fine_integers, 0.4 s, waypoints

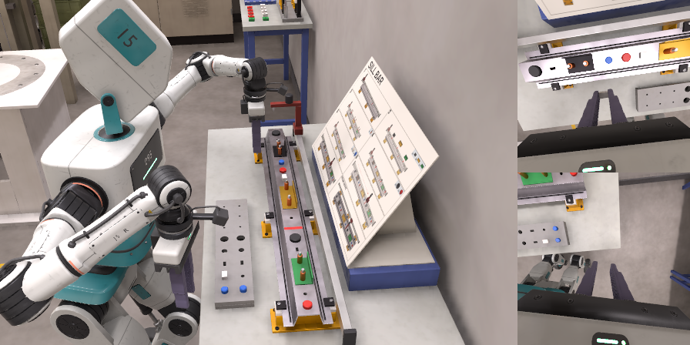R 352 -372 214, 0 0 -100, 0 -100 0, 31. L 363 340 139, 0 -1 -100, 24 -97 1, 21. Base. Camera 648 -1070 982, -16 82 -55, 98 18 -3
35196,-37187,21356,-31412,-72,3,3064,36298,34037,13910,31060,3778,-67,2097,0,0,0

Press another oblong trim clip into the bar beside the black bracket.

35196,-37180,21362,-31425,-73,6,3064,40068,46457,14763,31158,3802,-39,0,-13,-2,1
